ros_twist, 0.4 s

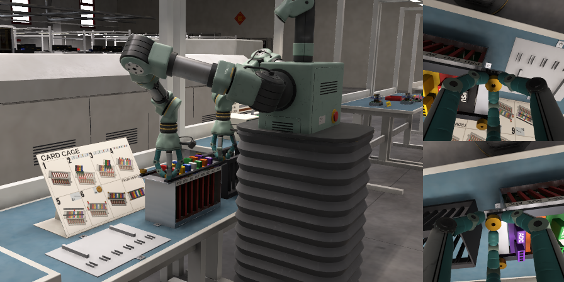R 410 -138 204, 0 0 -100, 63 78 0, 30, tips 0 -23 147, 20 11 147, -20 11 147. L 411 198 200, 0 -1 -100, -67 74 -1, 19, tips 0 17 146, 14 -8 146, -16 -9 146. Base. Camera -562 1376 627, 55 -81 -20, -83 -56 2

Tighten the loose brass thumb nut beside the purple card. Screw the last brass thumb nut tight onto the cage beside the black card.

right_twist: {linear: {x: -0.002, y: 0.000, z: 0.002}, angular: {x: 0.00, y: 0.00, z: -0.04}}
right_gripper: {position: 0.020}
right_thumb: {thumb_x: 0.000, thumb_y: 0.011, thumb_z: 0.000}
right_index: {index_x: -0.013, index_y: -0.005, index_z: 0.000}
right_middle: {middle_x: 0.013, middle_y: -0.007, middle_z: 0.000}
left_twist: {linear: {x: 0.005, y: 0.001, z: 0.005}, angular: {x: 0.00, y: 0.00, z: 0.03}}
left_gripper: {position: 0.004}
left_thumb: {thumb_x: 0.004, thumb_y: 0.023, thumb_z: 0.011}
left_index: {index_x: 0.029, index_y: -0.016, index_z: 0.018}
left_middle: {middle_x: -0.036, middle_y: -0.020, middle_z: 0.023}
cmd_vel: {linear: {x: 0.000, y: 0.000}, angular: {z: 0.000}}
